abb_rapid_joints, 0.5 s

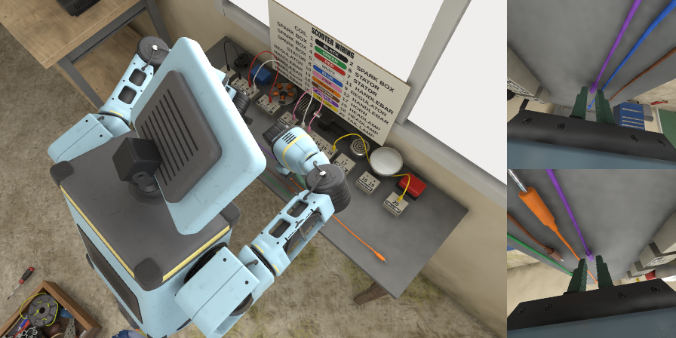R joints 108 4 -119 82 83 -100 -10, 463 -123 26, 0 -64 -77, 100 0 0, 18. L joints 112 33 -125 99 71 -94 -18, 465 323 23, 0 65 -76, -100 0 0, 16. Torso joints 451. Base. Camera 80 -401 1189, 23 35 -91, 70 -71 -10
T_ROB_R: MoveAbsJ [108.1,3.8,-118.8,82.1,83.4,-100.0,-9.8], vmax, fine, tool0;
T_ROB_R: g_MoveTo 17.6;
T_ROB_L: MoveAbsJ [112.2,32.7,-125.0,99.3,70.7,-94.2,-18.4], vmax, fine, tool0;
T_ROB_L: g_MoveTo 15.6;
Set_torso [451.1];
Set_base [0.0,0.0,0.0];

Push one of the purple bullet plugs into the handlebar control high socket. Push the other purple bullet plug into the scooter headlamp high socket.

T_ROB_R: MoveAbsJ [106.6,3.2,-119.4,80.4,82.5,-99.3,-10.3], vmax, fine, tool0;
T_ROB_L: MoveAbsJ [110.8,32.2,-125.1,97.8,70.0,-93.2,-18.5], vmax, fine, tool0;
Set_base [0.0,0.1,0.0];
